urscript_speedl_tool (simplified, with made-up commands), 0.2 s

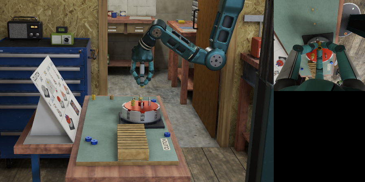R 30 434 1669, 1 100 1, 85 0 -52, 11, tips 0 -13 152, 12 7 153, -12 7 153. Base. Camera 597, 0 27 96, 100 -2 0

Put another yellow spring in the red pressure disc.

speedl(in_tool([-0.208, 0.123, -0.034, 0.00, 0.00, -0.35]), a=5)
rq_move(255)
set_thumb([0.000, 0.000, 0.000])
set_index([0.000, 0.000, 0.000])
set_middle([0.000, 0.000, 0.000])
set_base([0.000, 0.000, 0.00])
